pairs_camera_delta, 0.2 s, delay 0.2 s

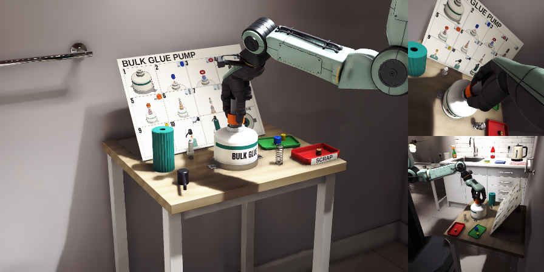R 86 -59 1537, 2 94 34, -28 -32 91, 36, tips 20 27 149, 31 82 150, 8 83 150, -13 50 71. Camera 607, -1 -94 -34

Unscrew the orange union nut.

position x=+1 y=+0 z=+0 rotation rx=-0.2 ry=-24.4 rz=-8.5 grip=-15 thumb thumb_x=+0 thumb_y=+14 thumb_z=-3 index index_x=-1 index_y=-7 index_z=-1 middle middle_x=+0 middle_y=-6 middle_z=-2 ring ring_x=+0 ring_y=+1 ring_z=-3
